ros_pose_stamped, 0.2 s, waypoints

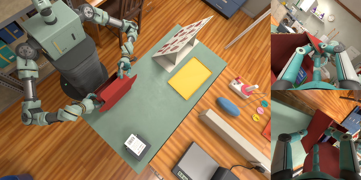R 489 -130 930, 0 60 -80, -1 80 60, 55, tips 0 -36 147, 31 18 146, -31 18 147. L 523 68 1056, 57 -79 20, -33 0 94, 0, tips 0 15 145, 3 0 145, -5 2 146. Base. Camera 751 -182 1919, -13 28 -95, 73 68 10
right_pose: {position: {x: 0.4894, y: -0.1299, z: 0.9301}, orientation: {x: -0.006, y: 0.948, z: 0.317, w: 0.002}}
right_gripper: {position: 0.0550}
right_thumb: {thumb_x: 0.0000, thumb_y: -0.0355, thumb_z: 0.1469}
right_index: {index_x: 0.0308, index_y: 0.0177, index_z: 0.1464}
right_middle: {middle_x: -0.0307, middle_y: 0.0175, middle_z: 0.1465}
left_pose: {position: {x: 0.5234, y: 0.0676, z: 1.0560}, orientation: {x: 0.622, y: 0.111, z: 0.336, w: 0.699}}
left_gripper: {position: 0.0002}
left_thumb: {thumb_x: 0.0000, thumb_y: 0.0152, thumb_z: 0.1452}
left_index: {index_x: 0.0031, index_y: 0.0001, index_z: 0.1452}
left_middle: {middle_x: -0.0054, middle_y: 0.0024, middle_z: 0.1457}
base: {forward: 0.0000, left: 0.0000, turn_left: 0.000}

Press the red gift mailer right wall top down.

right_pose: {position: {x: 0.4889, y: -0.1310, z: 0.9198}, orientation: {x: -0.005, y: 0.951, z: 0.308, w: -0.001}}
right_gripper: {position: 0.0524}
right_thumb: {thumb_x: 0.0000, thumb_y: -0.0358, thumb_z: 0.1470}
right_index: {index_x: 0.0328, index_y: 0.0041, index_z: 0.1457}
right_middle: {middle_x: -0.0309, middle_y: 0.0115, middle_z: 0.1466}
left_pose: {position: {x: 0.5296, y: 0.0671, z: 1.0474}, orientation: {x: 0.613, y: 0.100, z: 0.352, w: 0.700}}
left_gripper: {position: 0.0397}
left_thumb: {thumb_x: 0.0000, thumb_y: -0.0131, thumb_z: 0.1267}
left_index: {index_x: -0.0304, index_y: 0.0173, index_z: 0.1112}
left_middle: {middle_x: 0.0304, middle_y: 0.0178, middle_z: 0.1107}
base: {forward: 0.0000, left: -0.0001, turn_left: 0.000}
